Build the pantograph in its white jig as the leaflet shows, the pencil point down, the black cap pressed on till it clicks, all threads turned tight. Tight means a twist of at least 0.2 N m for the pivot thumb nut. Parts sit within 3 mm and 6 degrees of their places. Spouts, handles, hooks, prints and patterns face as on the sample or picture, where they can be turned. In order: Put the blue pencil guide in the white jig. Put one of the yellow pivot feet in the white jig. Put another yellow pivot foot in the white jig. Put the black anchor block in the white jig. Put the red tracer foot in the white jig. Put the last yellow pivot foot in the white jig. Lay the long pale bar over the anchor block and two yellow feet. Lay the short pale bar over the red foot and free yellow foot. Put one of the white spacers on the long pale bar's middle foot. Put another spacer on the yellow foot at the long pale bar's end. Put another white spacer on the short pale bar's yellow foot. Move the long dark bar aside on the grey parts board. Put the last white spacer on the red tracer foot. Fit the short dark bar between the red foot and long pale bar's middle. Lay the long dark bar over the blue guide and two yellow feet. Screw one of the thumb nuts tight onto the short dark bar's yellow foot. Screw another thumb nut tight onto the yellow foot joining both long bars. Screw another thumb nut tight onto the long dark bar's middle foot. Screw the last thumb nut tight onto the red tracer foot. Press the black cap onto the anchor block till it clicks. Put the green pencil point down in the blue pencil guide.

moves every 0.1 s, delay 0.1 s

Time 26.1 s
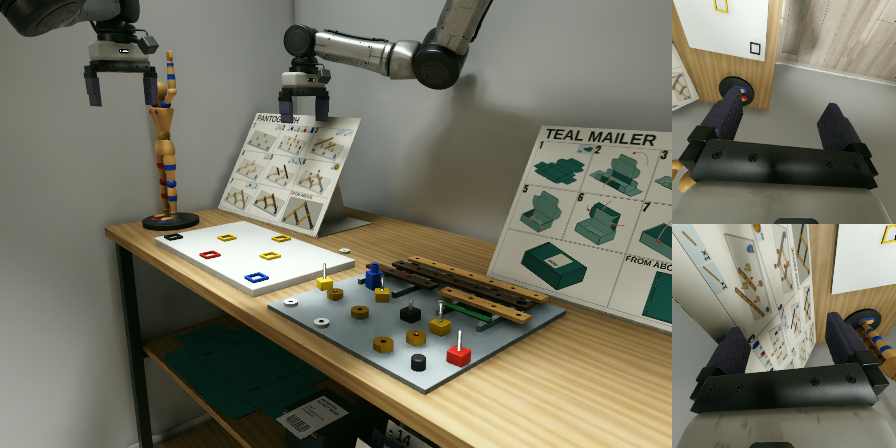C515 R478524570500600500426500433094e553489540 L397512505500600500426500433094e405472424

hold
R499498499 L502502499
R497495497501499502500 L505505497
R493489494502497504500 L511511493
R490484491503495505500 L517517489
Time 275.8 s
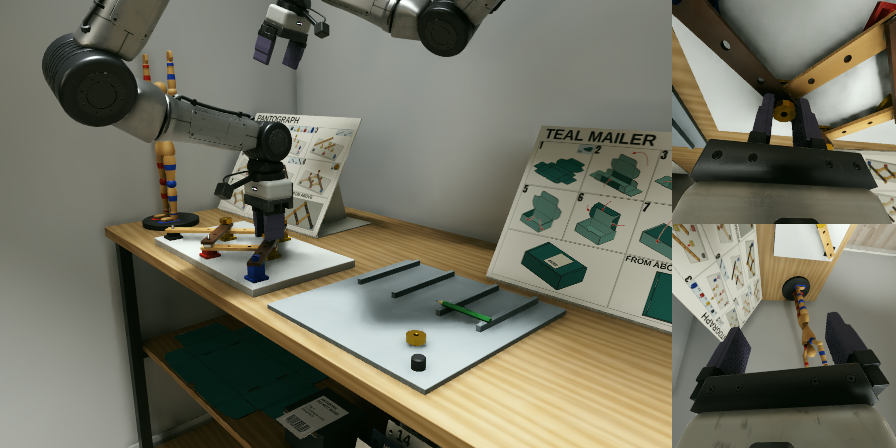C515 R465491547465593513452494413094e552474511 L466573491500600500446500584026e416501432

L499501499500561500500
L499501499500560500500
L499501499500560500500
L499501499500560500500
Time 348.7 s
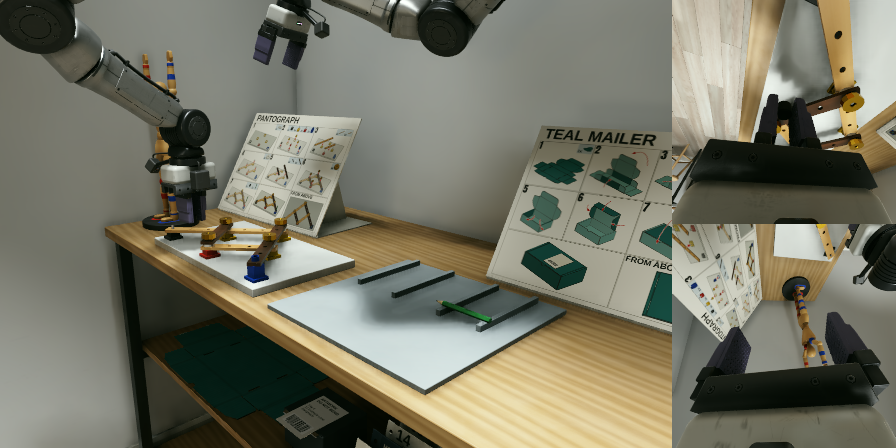C515 R465491547465593513452494413094e552474511 L423568506500600499563500578018e394475445

L468503540501493500500
L475505531500495500500
L482506522500496501500
L490506512
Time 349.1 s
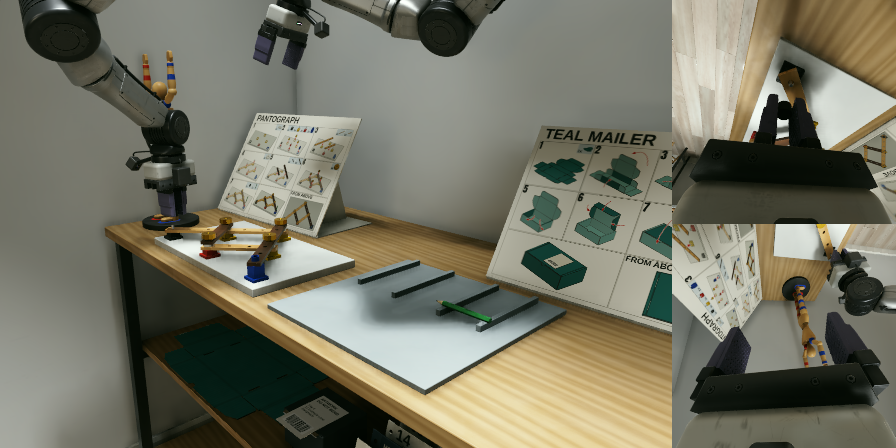C515 R465491547465593513452494413094e552474511 L410570522501600500556500583018e397478454

L496505504
L499504500
hold
L500500500
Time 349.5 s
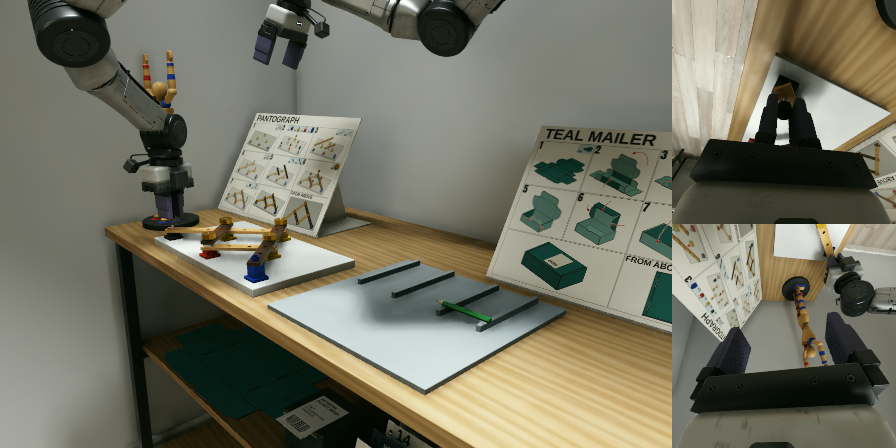C515 R465491547465593513452494413094e552474511 L408572524500600500555500584018e399480457

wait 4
L500502500
L501503500
L501506500500500499500
L501508500
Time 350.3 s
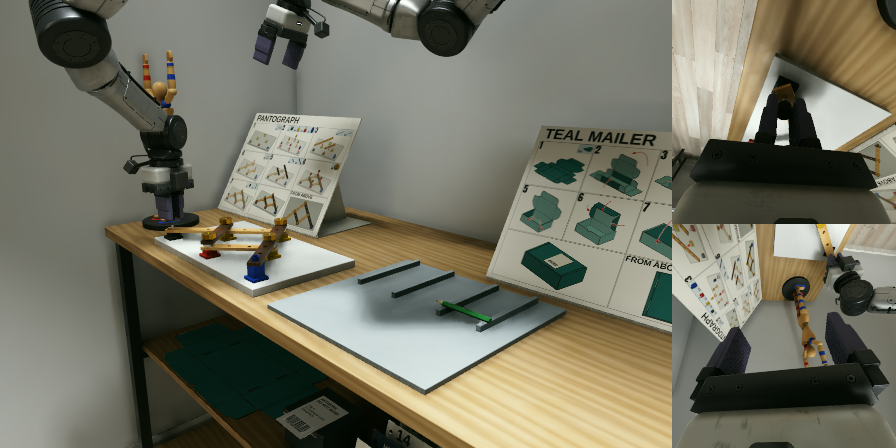C515 R465491547465593513452494413094e552474511 L408572524500600500555500584018e400480457

L501508500
L501507500
L500506500
L500505500
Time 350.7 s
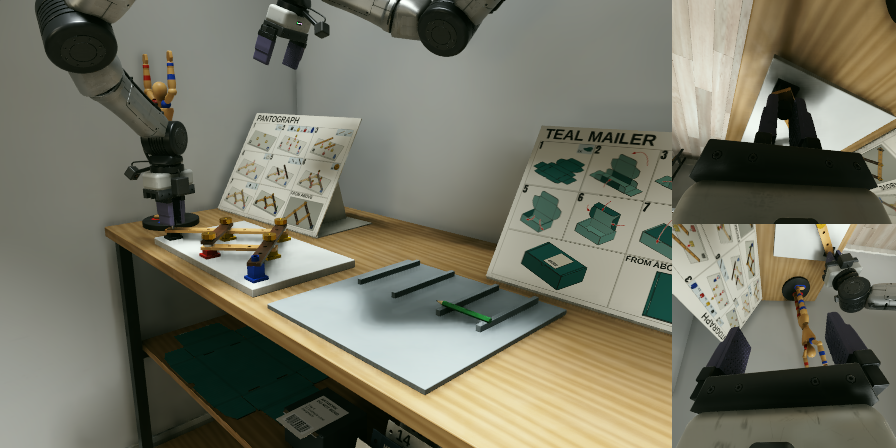C515 R465491547465593513452494413094e552474511 L408575524501600500555500584018e401482458

L500504500
L500503500
hold
hold
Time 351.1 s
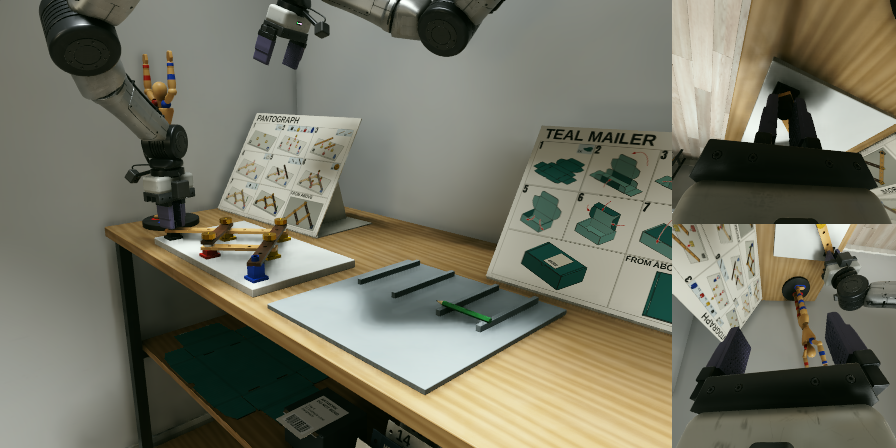C515 R465491547465593513452494413094e552474511 L408577524500600500555500584018e402483458

hold
L500501500500500500510
L500501500500500500509
hold
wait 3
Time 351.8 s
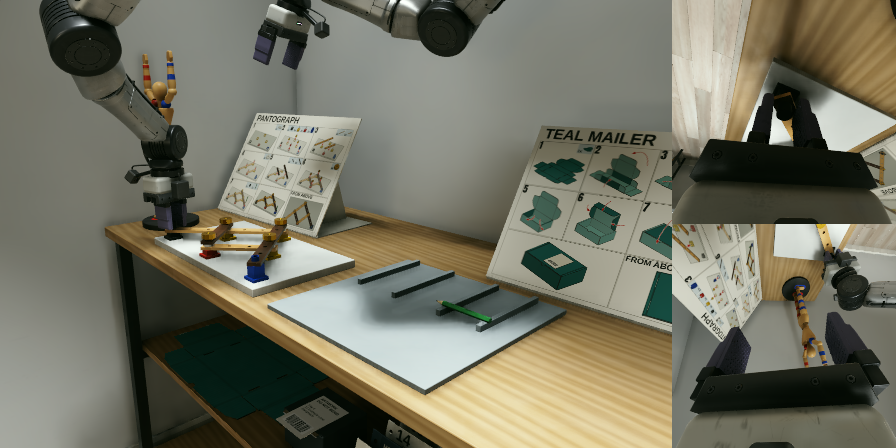C515 R465491547465593513452494413094e552474511 L408577524500600500555500584027e403483458

L500498500
L500494500
L500491499
L500490500
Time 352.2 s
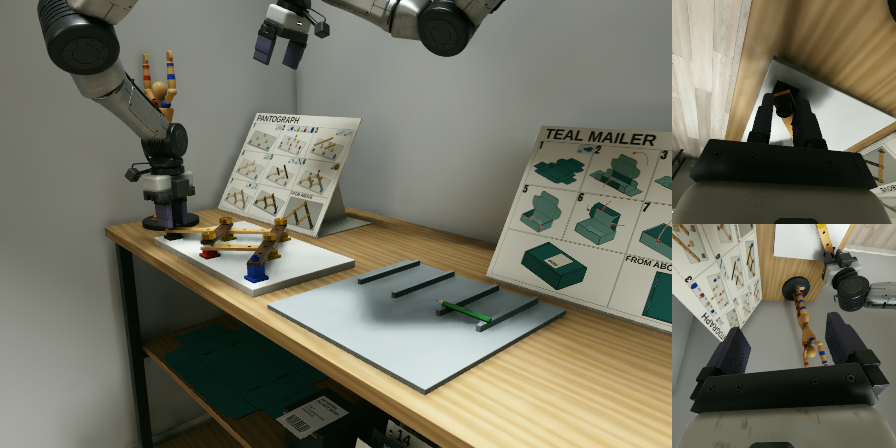C515 R465491547465593513452494413094e552474511 L408576524500600500555500584027e402482458

L500492500
hold
hold
L500500500500500500474
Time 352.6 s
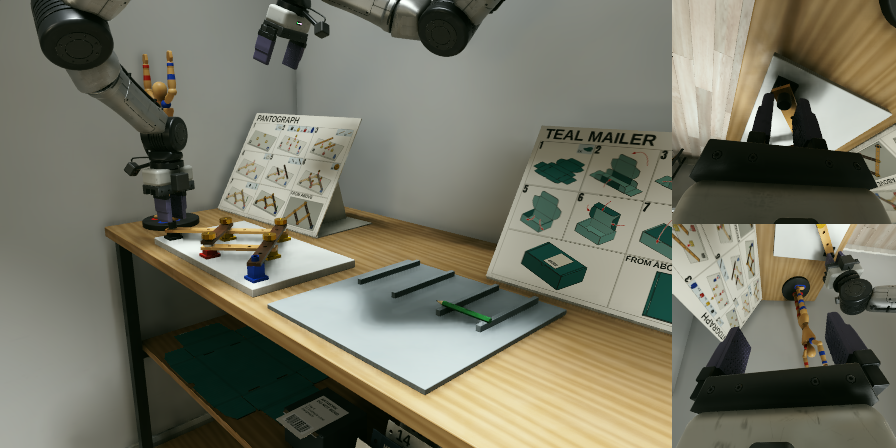C515 R465491547465593513452494413094e552474511 L408573524500600500555500584027e400480457

L500500500
hold
hold
hold
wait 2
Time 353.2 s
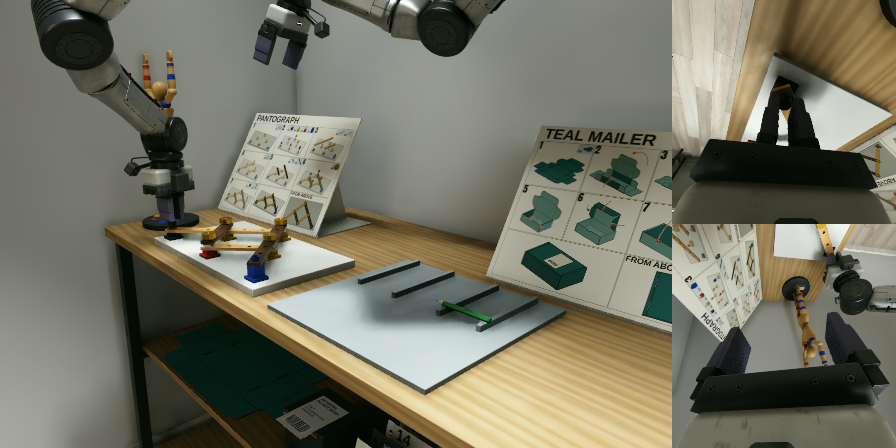C515 R465491547465593513452494413094e552474511 L408573524500600500555500584011e400481457

hold
hold
L500502500
L500504500
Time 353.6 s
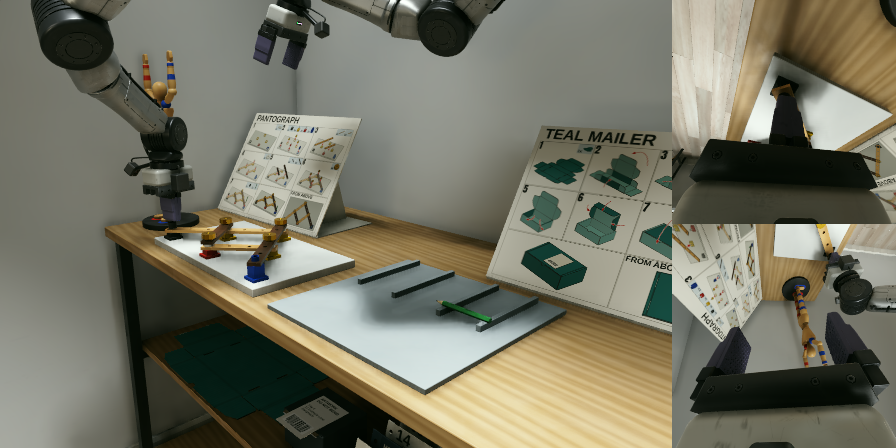C515 R465491547465593513452494413094e552474511 L408573524500600500555500584000e400481457

L500504500
L500504500
hold
hold
hold
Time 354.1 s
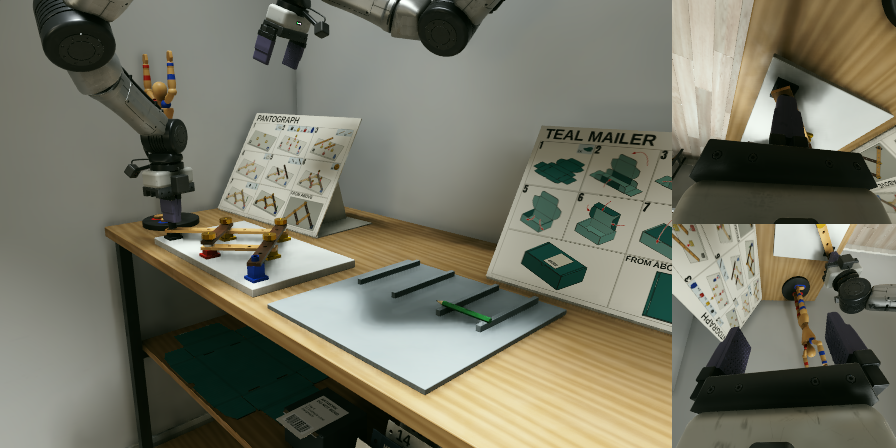C515 R464491547465593513452494413094e552474511 L408574524500600500555500584000e401481457

L500505499
L501506499
L501509498
L502512497
L502515496
L503517496
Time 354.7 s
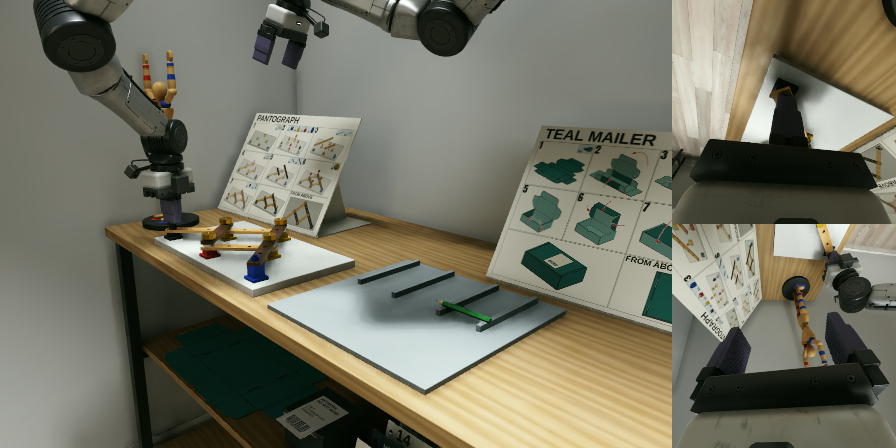C515 R464491547465593513452494413094e552474511 L408574524501600500555499584000e401481457

L503518495
L503519495
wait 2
L503517495
L502515496
L502511497
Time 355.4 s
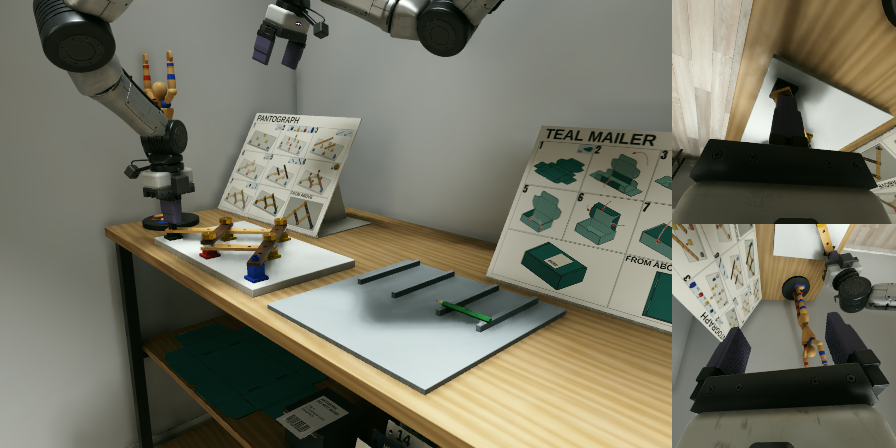C515 R464491547465593513452494413094e552474511 L408574524501600500555499584000e401482457

L501506498
L500504499
L500502499
hold
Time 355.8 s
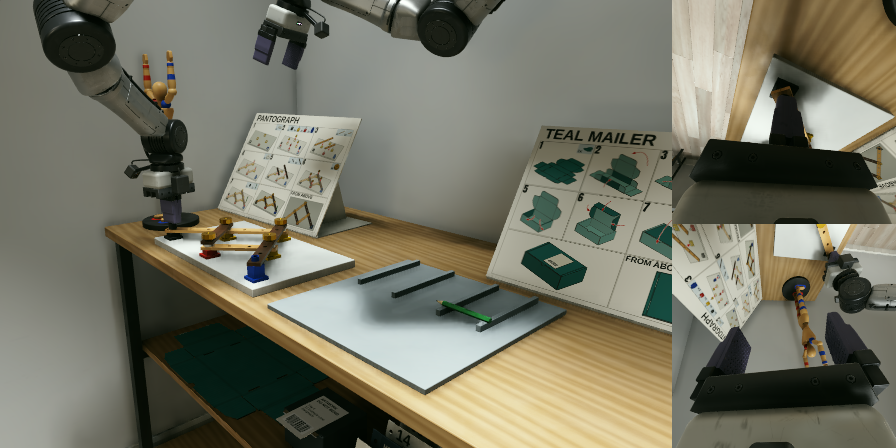C515 R465491547465593513452494413094e552474511 L408574524500600500555500584000e401481457

hold
hold
L501499499
L502496498500499500500
L508493493500495500500
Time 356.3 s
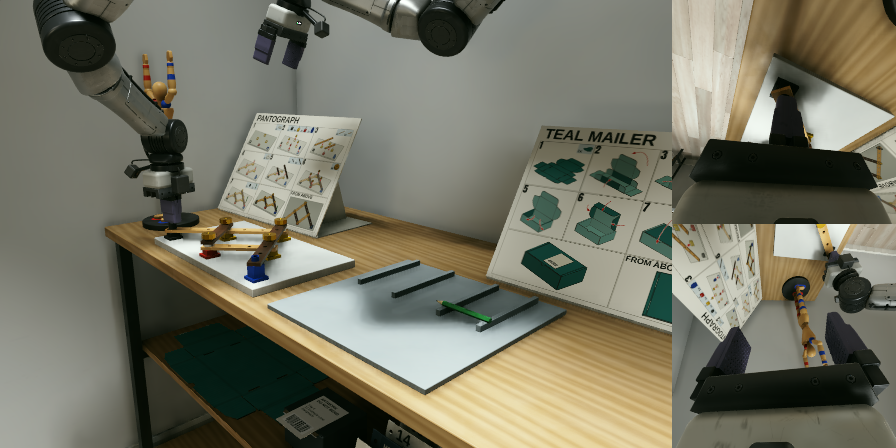C515 R465491547465593513452494413094e552474511 L408574524500600500555500584000e401481457

L513492489499492500500
L510495492499494499500
L504499498500497499500e495492504
L501500501e494488510
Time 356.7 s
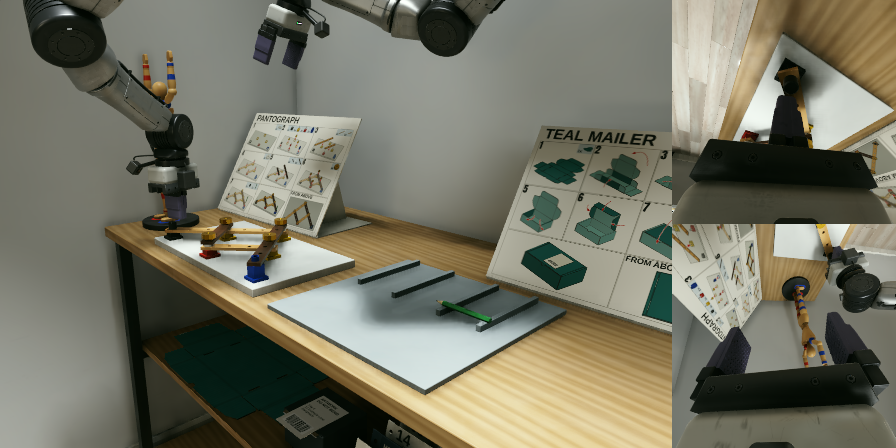C515 R465491547465593513452494413094e552474511 L412571521501600499548500588000e399480454

Le495488510
L500500499500500500517e496489509
L512498490500493500500e495491501
L527494478499484499500
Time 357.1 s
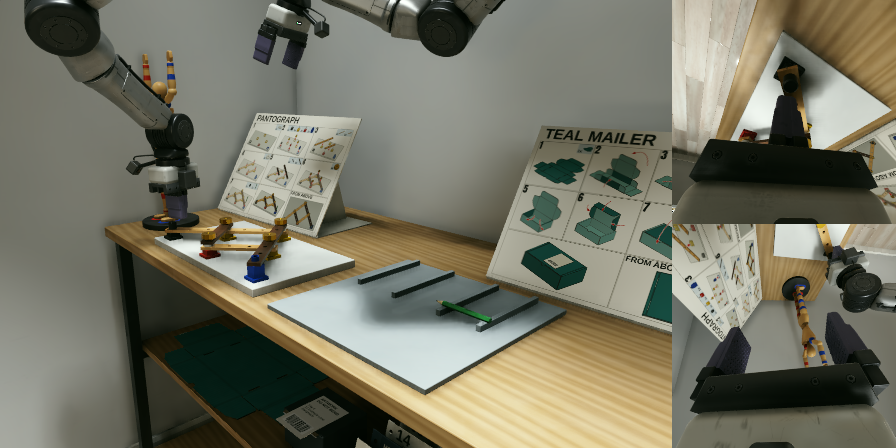C515 R465491547465593513452494413094e552474511 L413571521501600500547500588000e396475458

L541495467499476498500
L550498462499472497500
L553500460499470497500
L553500460500468497500
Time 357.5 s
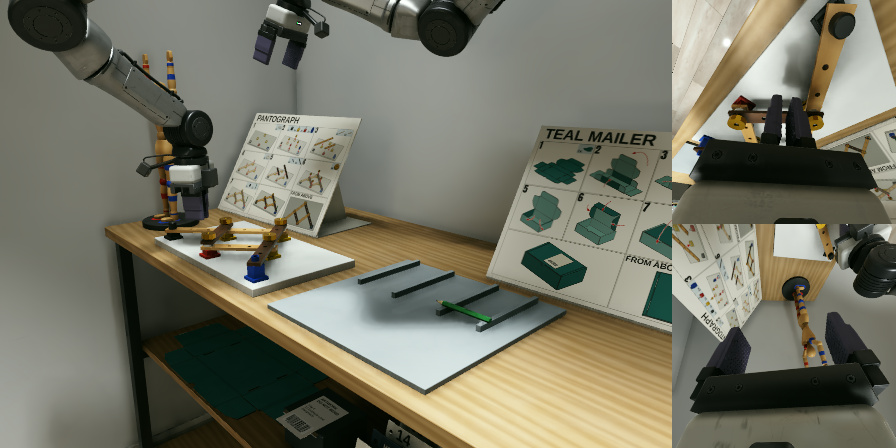C515 R465491547465593513452494413094e552474511 L429569509504600500517500599014e395474452

L552500460500468497500
L553500459500468497500
L553500460501468497500
L553500460501469497500
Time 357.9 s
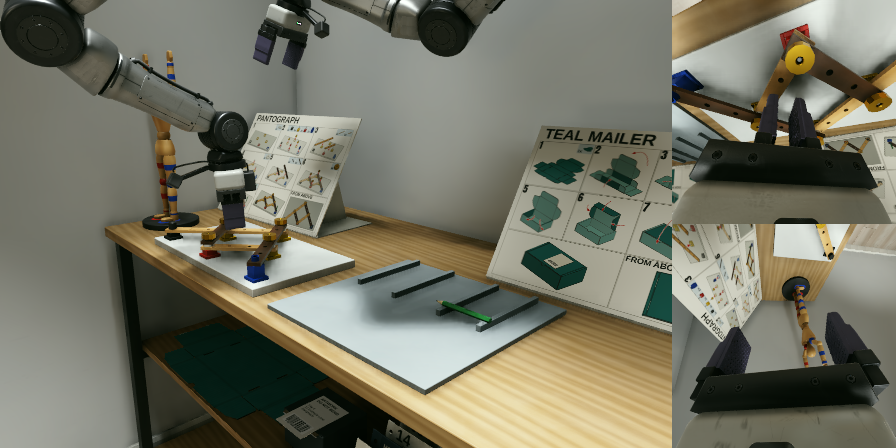C515 R464491547465593513452494413094e552474511 L452569492507600502471500596017e398481443

L553501459501469497500
L552500460501468498500
L552500460502468498500
L552500460502469498500
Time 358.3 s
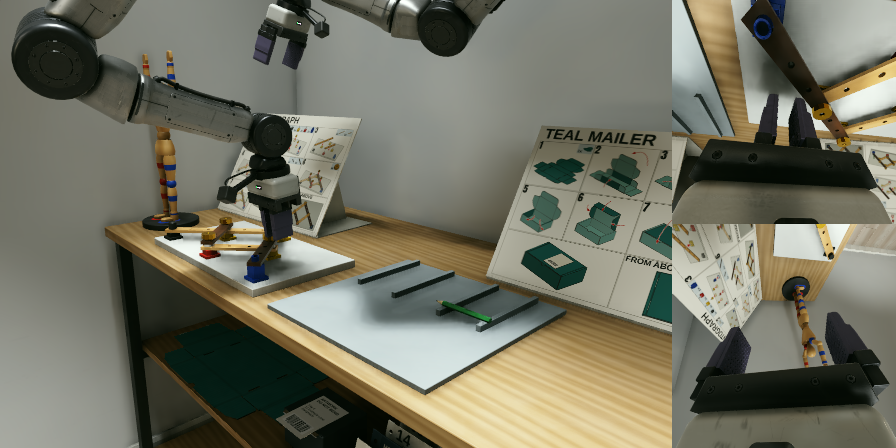C515 R465491547465593513452494413094e552474511 L476569476508599508431500572017e408494430

L552500460502469498500
L551500461502469499500
L552500460503469499500
L552500460503469500500e558510450
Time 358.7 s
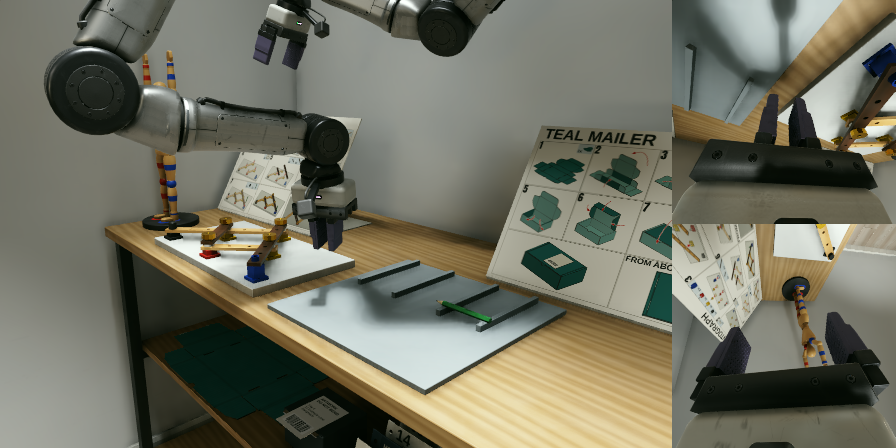C515 R465491547465593513452494413094e552474511 L499569459505599515406500533017e429505410

L551499459503469500500e560503453
L551499460503469500500e561497455
L551499459503469500500
L550500460503469501500
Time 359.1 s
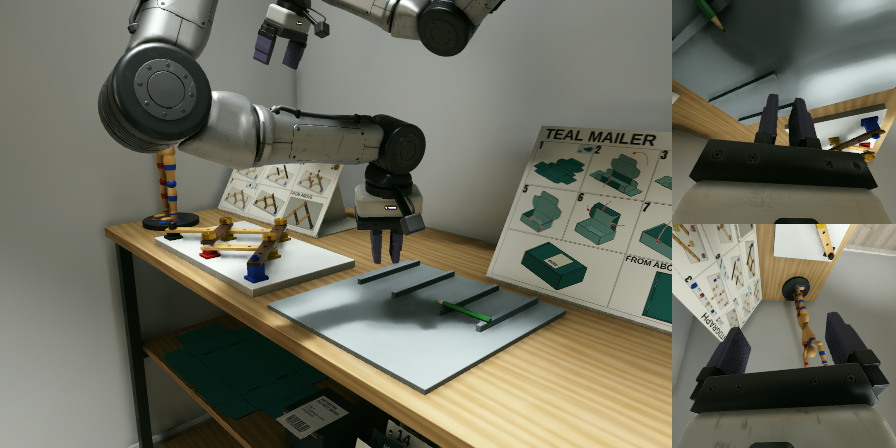C515 R465491547465593513452494413094e552474511 L521569442497598519401500487017e455507390

L547501462502471501500
L542503467502474501500e549485481
L533504474502480500500
L524506480501485500500
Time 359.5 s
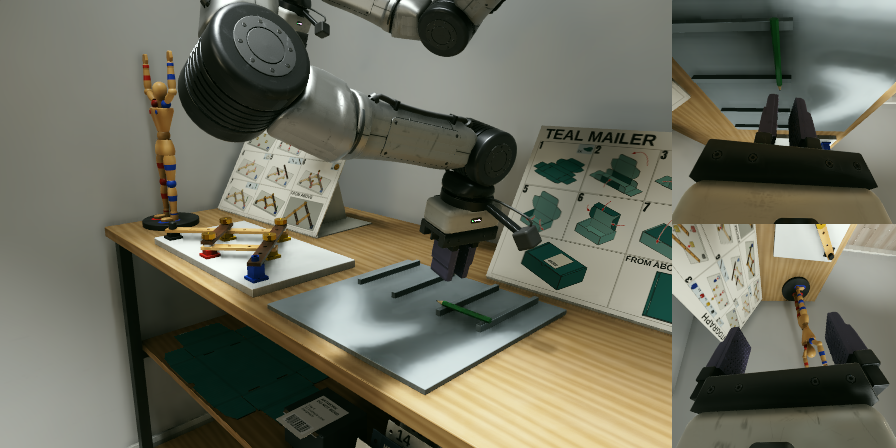C515 R465491547465593513452494413094e552474511 L542569427487597519416499446017e481500378

L514506487501491500500
L507505495500496500500
L501504499
L500502500
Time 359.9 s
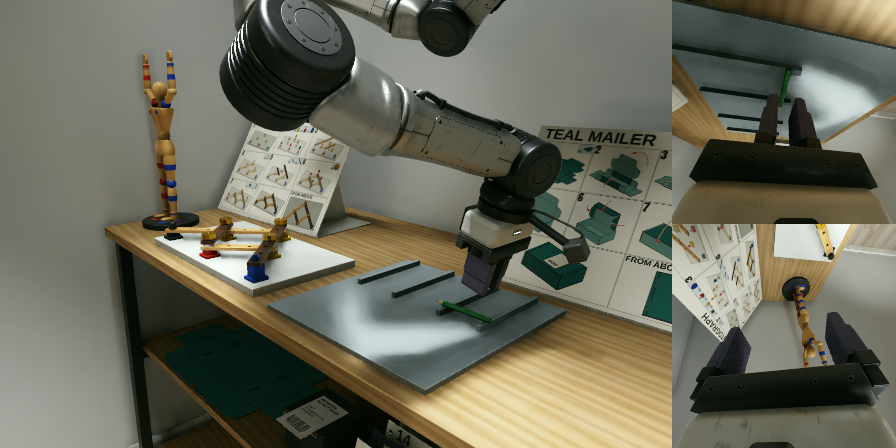C515 R465491547465593513452494413094e552474511 L550571421484597519425500434017e490498377

L500500500500500500500
hold
L500500500
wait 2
L500503500
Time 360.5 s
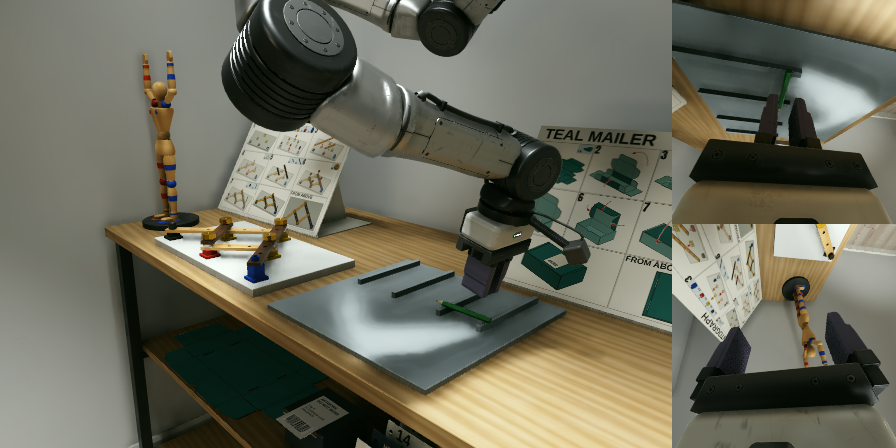C515 R465491547465593513452494413094e552474511 L550572421484597518425500434017e490498377

L500508500
L500513500
L500517500
L500517500
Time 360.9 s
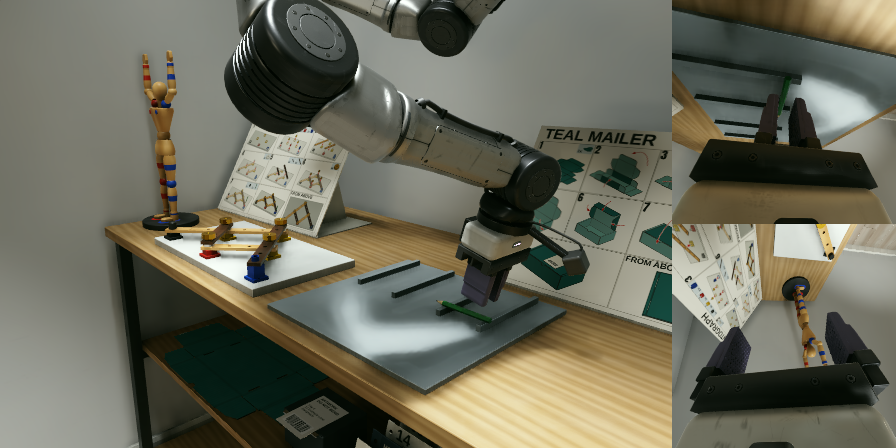C515 R465491547465593513452494413094e552474511 L550576421484597518425500434017e490499378

L500515500
L500510500
L499505500
hold
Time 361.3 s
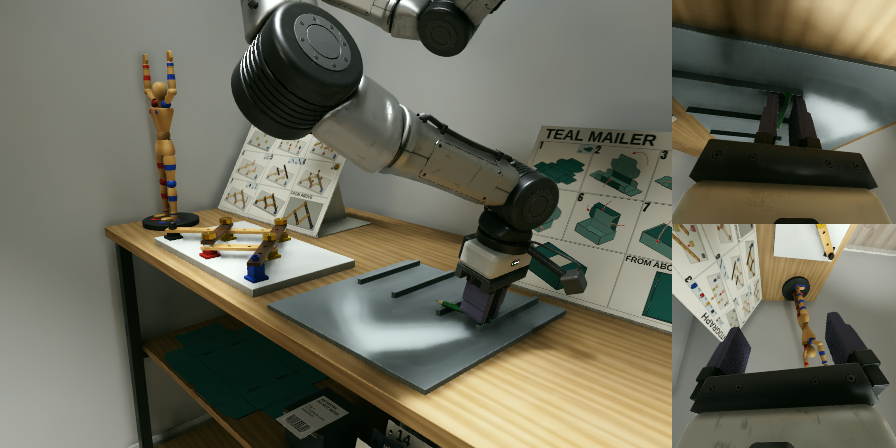C515 R465491547465593513452494413094e552474511 L550582421483597518425500434017e491500381

hold
L500500500500499500483
hold
L501500500500500500500
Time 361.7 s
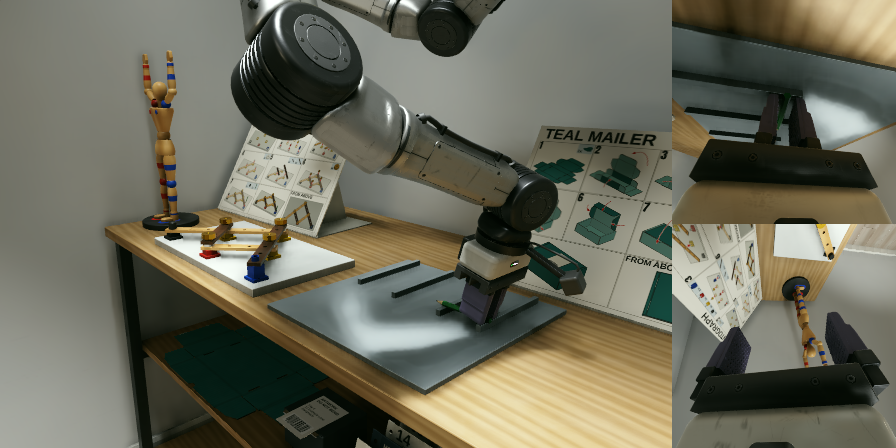C515 R465491547465593513452494413094e552474511 L550582421483597518425500433017e491500381

hold
L500500500
hold
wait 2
L500497500
